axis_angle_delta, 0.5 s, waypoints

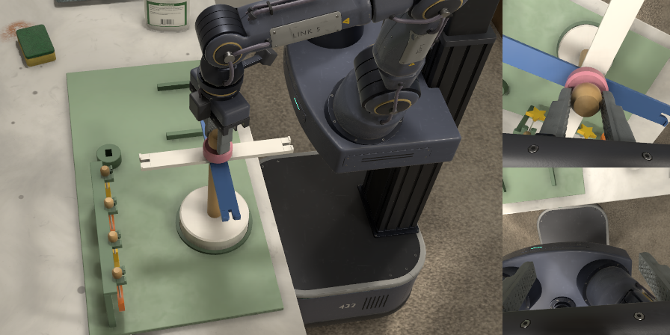R 263 -104 331, 0 0 -100, 0 -100 0, 110. L 402 335 260, 0 0 -100, -35 94 0, 31. Camera 556 1132 1216, -16 -60 -78, -98 18 7

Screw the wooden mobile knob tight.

right position: 0.0 0.0 0.0; rotation: 0.47 -0.82 0.33 0.1
left position: 0.0 -0.1 0.0; rotation: -0.02 0.26 0.97 0.1; gripper: 4.6
